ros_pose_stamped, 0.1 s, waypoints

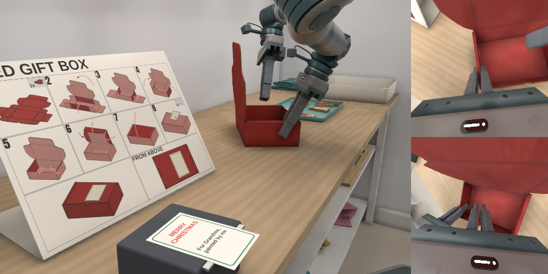R 573 -3 123, -6 47 -88, 45 -77 -45, 7. L 494 82 44, 40 19 -90, 43 -90 0, 8. Base. Camera 299 1039 315, 39 -87 -29, -91 -41 0
right_pose: {position: {x: 0.5733, y: -0.0027, z: 0.1227}, orientation: {x: -0.941, y: -0.234, z: -0.028, w: 0.245}}
right_gripper: {position: 0.0071}
left_pose: {position: {x: 0.4940, y: 0.0816, z: 0.0436}, orientation: {x: -0.950, y: -0.216, z: -0.220, w: 0.052}}
left_gripper: {position: 0.0081}
base: {forward: 0.0000, left: 0.0000, turn_left: 0.000}

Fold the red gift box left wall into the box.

right_pose: {position: {x: 0.5578, y: 0.0561, z: 0.1127}, orientation: {x: -0.937, y: -0.234, z: -0.015, w: 0.257}}
right_gripper: {position: 0.0001}
left_pose: {position: {x: 0.4940, y: 0.0816, z: 0.0396}, orientation: {x: -0.950, y: -0.217, z: -0.221, w: 0.052}}
left_gripper: {position: 0.0000}
base: {forward: 0.0000, left: -0.0002, turn_left: -0.001}
